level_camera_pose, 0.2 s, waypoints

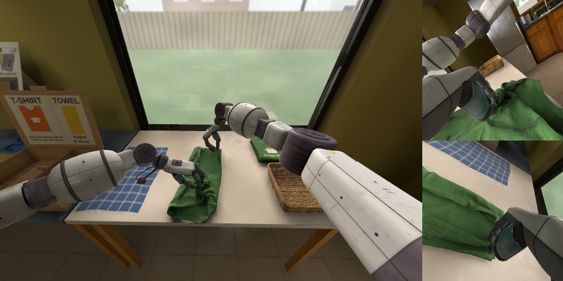R 25 544 700, 29 95 -7, -92 30 25, 7, tips 21 46 153, 30 73 155, 6 73 154. L -72 528 405, 37 93 0, -93 37 -3, 6, tips 20 -44 153, 29 -69 155, 6 -73 154. Base. Head 0 35. Camera 581, 0 57 82, 100 0 0
R506636425529595493408530525007t500500500i500500500m500500500 L482632351537593500407537497006t500500500i500500500m500500500 B500500500 E500500

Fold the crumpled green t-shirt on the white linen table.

R505636425529595493408530525027t500489501i500508499m500508500 L482632351537593500407537497028t502510501i501487501m500492500
